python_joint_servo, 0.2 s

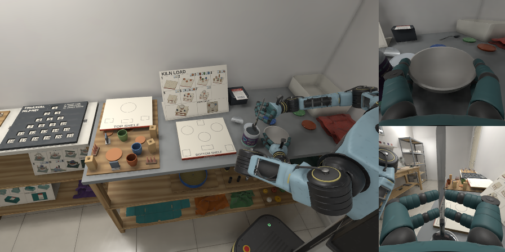R joints 43 61 -72 104 2 34 147, 477 -77 228, 31 95 0, 95 -31 0, 5, tips 19 -10 108, 19 10 108, -19 10 108, -19 -10 108. L joints 58 0 -128 86 -46 -56 -146, 375 -190 51, 60 -77 -21, -79 -62 0, 112, tips 19 66 131, 19 -66 131, -19 -67 131, -19 67 131. Torso joints 803. Base. Camera 102 667 918, 53 -45 -72, -63 -78 2
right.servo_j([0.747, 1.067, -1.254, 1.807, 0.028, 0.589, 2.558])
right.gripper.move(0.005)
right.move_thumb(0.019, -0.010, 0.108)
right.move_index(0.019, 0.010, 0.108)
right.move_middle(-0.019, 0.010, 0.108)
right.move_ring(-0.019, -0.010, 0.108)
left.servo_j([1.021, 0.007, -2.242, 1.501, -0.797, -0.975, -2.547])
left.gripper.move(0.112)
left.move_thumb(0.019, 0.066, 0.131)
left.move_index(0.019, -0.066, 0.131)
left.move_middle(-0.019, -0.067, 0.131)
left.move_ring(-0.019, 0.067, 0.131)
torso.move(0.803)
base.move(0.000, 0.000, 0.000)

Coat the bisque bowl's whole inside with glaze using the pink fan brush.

right.servo_j([0.763, 1.077, -1.253, 1.822, 0.027, 0.584, 2.575])
right.gripper.move(0.000)
right.move_thumb(0.019, -0.005, 0.104)
right.move_index(0.019, 0.002, 0.103)
right.move_middle(-0.019, 0.002, 0.102)
right.move_ring(-0.019, 0.000, 0.100)
left.servo_j([1.020, 0.006, -2.243, 1.498, -0.794, -0.971, -2.547])
left.move_thumb(0.018, 0.065, 0.131)
left.move_index(0.019, -0.065, 0.132)
left.move_middle(-0.019, -0.066, 0.131)
left.move_ring(-0.019, 0.066, 0.131)
